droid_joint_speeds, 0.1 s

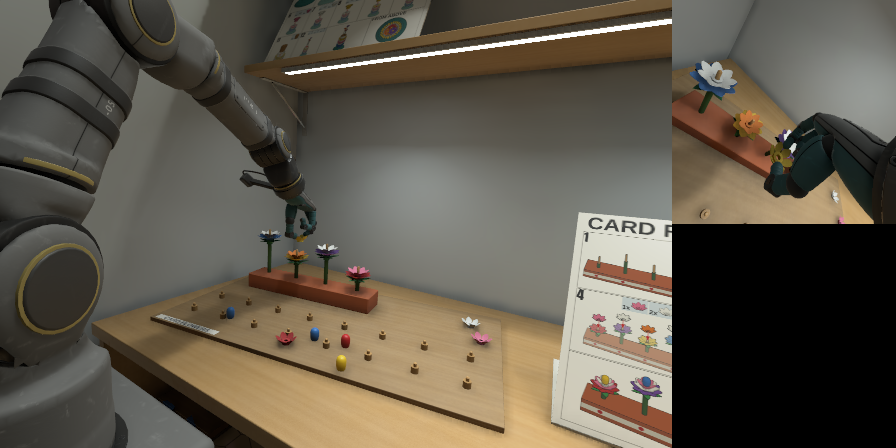R joints -26 22 -11 94 -16 31 31, 569 127 157, 0 -1 -100, 100 -6 0, 13, tips 14 20 91, 14 56 92, 5 36 58. Torso joints 497. Base. Camera -11 -340 314, 83 54 -16, 55 -83 5

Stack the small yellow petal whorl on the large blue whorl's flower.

[-0.06, 0.45, 0.28, -0.90, 0.12, 0.40, -0.27, 0.87, 0.000, 0.000, 0.000, 0.000, 0.000, 0.000, 0.000, 0.000, 0.000, 0.000, 0.000, 0.000, 0.00]
